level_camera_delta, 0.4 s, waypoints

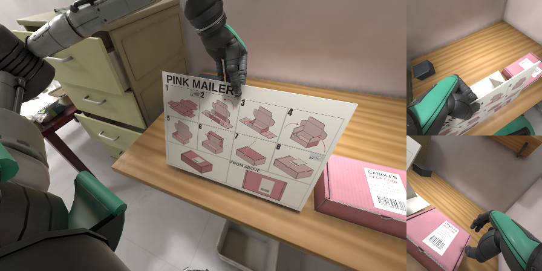R 482 314 151, -7 94 33, 20 -31 93, 40, tips 15 19 124, 23 75 126, 6 74 125, -10 40 66, -21 39 60. L 69 213 355, 15 87 -48, -49 -36 -80, 0, tips 14 -37 124, 17 -50 125, 4 -49 125, -13 -48 121, -27 -49 110. Base. Head 35 39. Camera 506, -5 70 71, 100 7 0

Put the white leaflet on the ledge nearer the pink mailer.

R499499500500500500500t500500500i500499500m500500500r500500500l500500500 L510520520485499503500t503473488i502517493m501506497r501503499l499499500 B500500500
